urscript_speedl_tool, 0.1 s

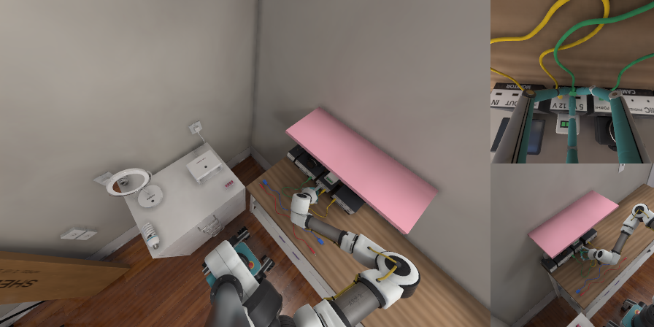R 429 960 322, 60 67 44, -29 -33 90, 14, tips 0 -12 199, 10 10 198, -12 7 200. Base. Camera 1759, 0 88 47, 100 0 0

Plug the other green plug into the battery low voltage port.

speedl(in_tool([-0.002, 0.031, 0.008, 0.03, 0.06, -0.15]), a=5)
rq_move(255)
set_thumb([0.000, 0.000, 0.000])
set_index([0.000, 0.000, 0.000])
set_middle([0.000, 0.000, 0.000])
set_base([0.000, 0.000, 0.00])
